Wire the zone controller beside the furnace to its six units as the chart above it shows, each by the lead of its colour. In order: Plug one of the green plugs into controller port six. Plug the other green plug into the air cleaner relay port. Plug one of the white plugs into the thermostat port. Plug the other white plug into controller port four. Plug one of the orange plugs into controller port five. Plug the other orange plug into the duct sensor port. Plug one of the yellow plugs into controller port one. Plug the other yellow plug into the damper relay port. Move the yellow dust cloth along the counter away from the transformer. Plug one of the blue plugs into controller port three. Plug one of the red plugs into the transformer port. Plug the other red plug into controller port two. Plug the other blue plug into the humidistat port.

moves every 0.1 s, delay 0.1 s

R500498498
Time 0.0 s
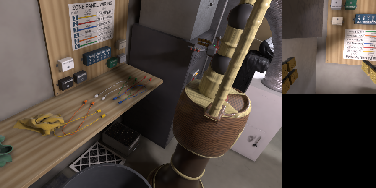C535 R602611571424506565436509424132e639505505

B503500500
B509500500
B518500500
B527499500
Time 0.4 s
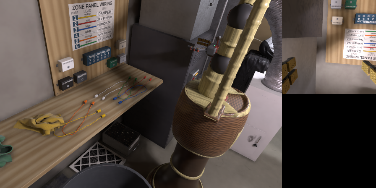C535 R600611572424506565436509424132e638505505

B535499501
B541499501
B544499501
B544499500
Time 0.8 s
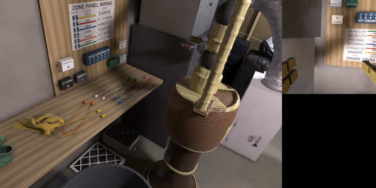C535 R587611581424506565436509424132e626505513

B542499500
B539499500
B534499501
B526500501
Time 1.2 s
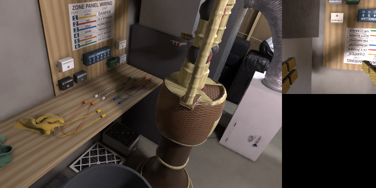C535 R572611591424507565436509424132e612505523

B517500500
hold
R503498497
hold
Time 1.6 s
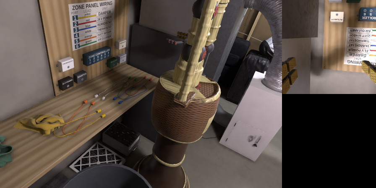C535 R567611594424506565436509424132e606505527

hold
hold
hold
R499499499
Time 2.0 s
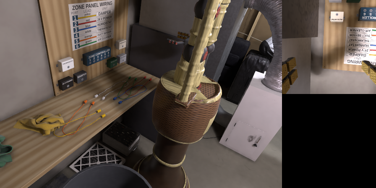C535 R568611594424506565436509424132e605505527

hold
hold
R497501495500497496460
R491505493500494492460
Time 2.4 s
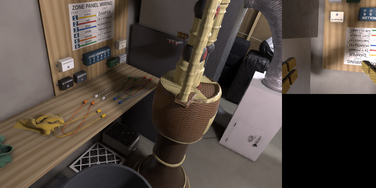C535 R568611594424507564436509424132e605505527

R486507491501491488460
R484508490501488486500
R485508490501487485460
R486508490502488485460
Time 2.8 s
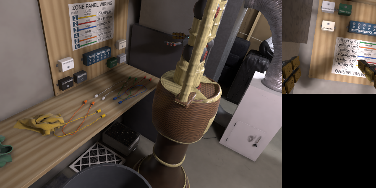C535 R561615591418521553450520415117e601502524

R486509490503488486460
R486508489503487486460
R487508490503487486460
R487507490504487486460
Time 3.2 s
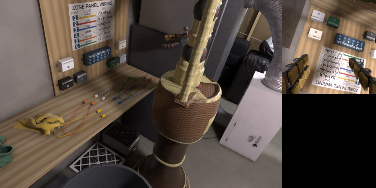C535 R555619588415537539472531409085e596499521

R487507490505487486460
R487507491505487486460
R488507491505487487464
R488507491506487488500
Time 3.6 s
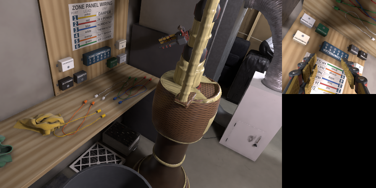C535 R549623585419552525497539408050e590497517

R488506491506487488500
R488506491506487488500
R488507491506487488500
R488508491507486488500
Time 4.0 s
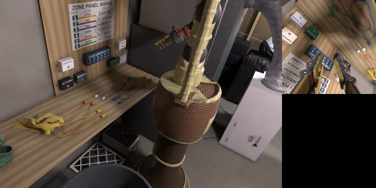C535 R543627582425565515522545413028e586495514

R488507491507486489500
R488506492507486489500
R488507493508486490500
R488507493508486490500
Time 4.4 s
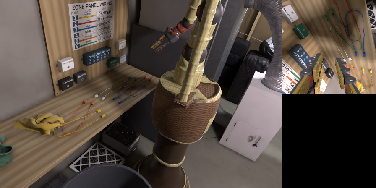C535 R538630579434575507544546423028e583494512

R488508493508486490500
R488508494508486490500
R487508494509486491500
R487508494509486492500
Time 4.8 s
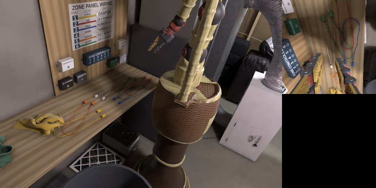C535 R532634577446584504565545439028e580494511

R487508494509485492500
R488509495509486492500
R487510496510486492500
R486511497511486492500
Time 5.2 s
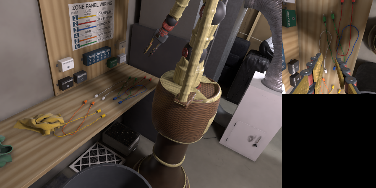C535 R526639576458590505583541463028e577494511

R484512498512487493500
R483513499512488493500
R482515500513489493500
R481517503515490494500
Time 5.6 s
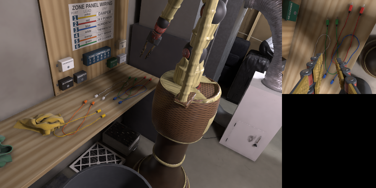C535 R518646575468594513593534487028e572495513

R480519505516491495500
R480519508516492495500
R482521511517493494500
R482522515518494494500
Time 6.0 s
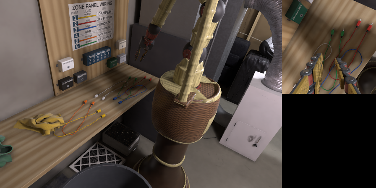C535 R509655579474592530597525506028e563499517

R483523519518496495500
R485523523518499495500
R486525526517504496500
R487527527516509496500
